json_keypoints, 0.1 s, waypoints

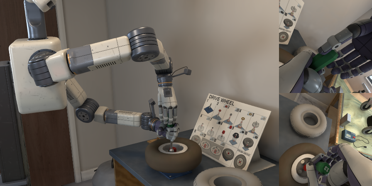R 554 -101 1106, 5 34 -94, -14 -93 -35, 40, tips 15 19 124, 21 74 125, 4 74 126, -12 74 122, -28 76 109. L 529 -156 1057, -36 -93 -1, -93 36 4, 14, tips 15 -7 124, 20 -37 70, 6 -36 68, -9 -35 60, -21 -36 55. Base. Camera 86 -1429 1562, 24 94 -24, 96 -26 -6
{"right": {"points": [547.7, -142.3, 1219.0, 557.7, -73.5, 1116.8, 549.5, -128.9, 1096.1], "thumb": [15.2, 19.3, 124.2], "index": [20.7, 74.2, 125.5], "middle": [4.0, 73.9, 125.6], "ring": [-12.5, 74.1, 121.9], "little": [-28.0, 76.1, 109.5]}, "left": {"points": [572.2, -43.9, 1057.7, 512.9, -149.6, 1057.3, 545.0, -162.0, 1055.8], "thumb": [15.1, -6.8, 124.4], "index": [19.8, -36.9, 69.8], "middle": [5.6, -35.6, 68.3], "ring": [-8.9, -34.6, 60.5], "little": [-20.6, -36.5, 54.9]}, "base": [0.0, 0.0, 0.000]}

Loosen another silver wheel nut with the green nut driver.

{"right": {"points": [547.3, -142.5, 1220.0, 556.9, -73.7, 1117.6, 548.9, -129.5, 1097.0], "thumb": [15.4, 18.9, 124.3], "index": [21.6, 73.7, 125.4], "middle": [4.0, 73.4, 125.1], "ring": [-12.4, 74.1, 121.8]}, "left": {"points": [551.5, -41.9, 1057.9, 530.9, -161.5, 1057.2, 567.4, -162.2, 1055.6], "thumb": [13.3, -7.0, 124.5], "index": [20.0, -39.1, 65.6], "middle": [5.4, -38.1, 62.0], "ring": [-8.4, -38.9, 57.2], "little": [-20.2, -36.5, 54.6]}, "base": [-0.2, 0.0, 0.000]}
